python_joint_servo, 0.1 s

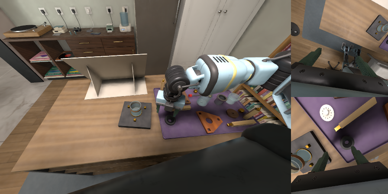R joints 120 47 -100 123 -94 82 -72, 417 -186 85, 0 0 -100, -52 -85 0, 72. L joints 156 64 -82 121 -51 115 -113, 329 300 383, 0 0 -100, 0 -100 0, 110. Torso joints 383. Base. Camera 197 -20 502, 62 -17 -76, -26 -97 0
right.servo_j([2.098, 0.819, -1.738, 2.155, -1.642, 1.437, -1.252])
right.gripper.move(0.072)
left.servo_j([2.726, 1.119, -1.424, 2.107, -0.897, 2.014, -1.973])
left.gripper.move(0.110)
torso.move(0.383)
base.move(0.000, 0.000, 0.000)

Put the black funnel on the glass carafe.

right.servo_j([2.056, 0.899, -1.764, 2.198, -1.700, 1.410, -1.184])
